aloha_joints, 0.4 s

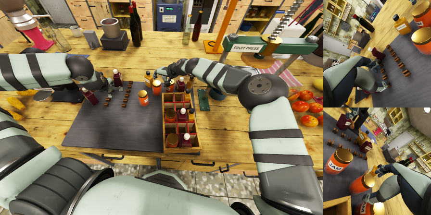R joints 108 -3 53 61 14 -17 -58, 611 136 148, 9 16 -98, 53 83 18, 63, tips 12 1 104, 20 77 105, 5 77 105, -9 34 55. L joints 149 55 31 126 66 17 -11, 459 353 166, -2 9 -100, -93 -37 -2, 36, tips 13 -15 105, 20 -64 105, 5 -64 105, -8 -34 56. Torso joints 720. Base. Head 13 56. Camera 125 18 621, 55 12 -83, 22 -98 0
[2.607, 0.954, 0.546, 2.200, 1.158, 0.305, -0.191, 0.45, 0.013, -0.015, 0.105, 0.020, -0.064, 0.105, 0.005, -0.064, 0.105, -0.008, -0.034, 0.056, 1.893, -0.060, 0.922, 1.067, 0.250, -0.295, -1.014, 0.78, 0.012, 0.001, 0.104, 0.020, 0.077, 0.105, 0.005, 0.077, 0.105, -0.009, 0.034, 0.055, 0.720, 0.000, 0.000, 0.000, 0.222, 0.971]

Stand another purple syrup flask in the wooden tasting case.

[2.750, 1.178, 0.407, 1.959, 1.158, 0.287, -0.463, 0.45, 0.013, -0.015, 0.104, 0.020, -0.063, 0.105, 0.005, -0.065, 0.105, -0.008, -0.034, 0.055, 1.825, -0.210, 0.897, 0.826, 0.289, -0.340, -0.972, 0.78, 0.012, 0.001, 0.104, 0.020, 0.077, 0.105, 0.005, 0.077, 0.105, -0.009, 0.034, 0.055, 0.720, 0.000, 0.000, 0.000, 0.221, 0.971]
